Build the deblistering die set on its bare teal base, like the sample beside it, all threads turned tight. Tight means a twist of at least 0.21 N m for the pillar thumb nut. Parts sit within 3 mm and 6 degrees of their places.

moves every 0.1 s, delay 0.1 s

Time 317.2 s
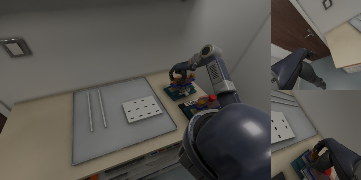C544 R561619395501600499413501549032t515524624i524570625m507570625r490540563l478539556e587591315 L359564236500600500556500417096t515512623i521394624m504394625r487393622l472396602e392566161 E466544

R500499499501480501500
Rm500495500
Rt499500500i499501500m501500500
R501500499500513500500t501512497i499496499m500495498r500500499l500500499e507506490
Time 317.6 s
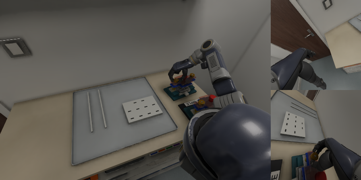C544 R561619395500600500403499523026t515526624i524567625m506566626r490540566l479539560e585588319 L359564235500600500556500417096t515512623i521394624m504394625r487393622l472396602e392566161 E466544

R500500500500535499500t503524492i498490497m500488495r500500497l500500497
R501500499500550500500t504531488i498486495m499485493
R500499498501555500500t503521493i499491497m499489495r500500497l501500497
R500499499500555500500t503521493i499490497m499487495r500500497l501501497
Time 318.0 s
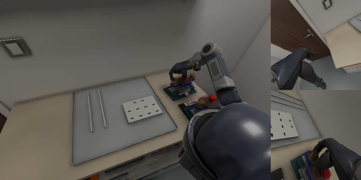C544 R561619395500600500429500570021t515530623i523565624m506566625r490540563l479539557e590598307 L359564235500600500556500417096t515512623i521394624m504394625r487393622l472396602e392566161 E466544

R500499500500553501500t503522493i499489498m499486495e491521489
R500499499500553501500t503523492i498489497r500500497l500500498
R501499499500555500500t503521493i498490497m500487495r500500497l500500498
R501499499500556499500t502517495i499492497m500490496l500500498
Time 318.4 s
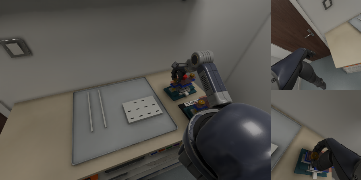C544 R561620395500600500501500600021t515530623i523565625m506566625r491540560l479540554e585605305 L359564236500600500556500417096t515512623i521394624m504394625r487393622l472396602e392566161 E466544

R501499499500556500500t502515496i499493498m500491497r500501497l500501498e483494528
R501499499500555500500t501513497l500501498e482486533
R502499499499555500500t501512497i499494499
R502499499500546499500t500507498i500496499m500495498
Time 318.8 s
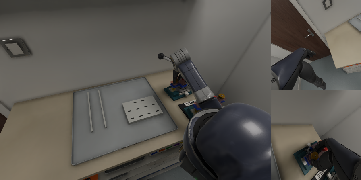C544 R561620395500600500581500559022t516528624i524565625m506565625r491541557l479541552e576602318 L359564235500600500556500417096t515512623i521394624m504394625r487393622l472396602e392566161 E466544

R501499498500524499500t500501500i500499500m500500499r500499501l500499501
R501499498500496500500t500499500i500502500m500502500
R502499498500468500500t500498500i500503500m500503500e521505480
R502499498500451500500t500498499i500504499m500504500
